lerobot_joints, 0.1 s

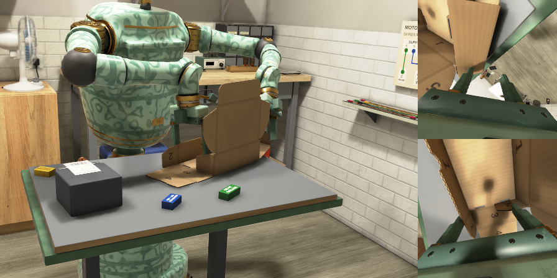R joints 89 46 -90 117 105 -101 17, 455 -183 79, 11 0 -99, 99 -7 11, 105. L joints 92 47 -100 108 84 -50 83, 537 119 77, 35 -45 -82, 6 89 -46, 60. Torso joints 277. Base. Camera 1217 -1135 453, -57 77 -27, 80 60 4
{"right_j1.pos": 88.9, "right_j2.pos": 46.3, "right_j3.pos": -90.3, "right_j4.pos": 117.2, "right_j5.pos": 104.8, "right_j6.pos": -101.3, "right_j7.pos": 17.1, "right_grip.pos": 96, "left_j1.pos": 92.0, "left_j2.pos": 46.5, "left_j3.pos": -99.9, "left_j4.pos": 108.0, "left_j5.pos": 84.2, "left_j6.pos": -50.3, "left_j7.pos": 82.5, "left_grip.pos": 54, "t1.pos": 277.5, "forward.pos": 0.0, "left.pos": 0.0, "turn_left.pos": 0.0}

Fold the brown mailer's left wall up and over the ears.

{"right_j1.pos": 87.9, "right_j2.pos": 45.7, "right_j3.pos": -90.7, "right_j4.pos": 114.4, "right_j5.pos": 106.8, "right_j6.pos": -100.8, "right_j7.pos": 15.3, "right_grip.pos": 95, "left_j1.pos": 88.5, "left_j2.pos": 46.2, "left_j3.pos": -96.9, "left_j4.pos": 107.1, "left_j5.pos": 85.4, "left_j6.pos": -42.3, "left_j7.pos": 78.8, "left_grip.pos": 55, "t1.pos": 276.7, "forward.pos": 0.0, "left.pos": 0.0, "turn_left.pos": 0.0}
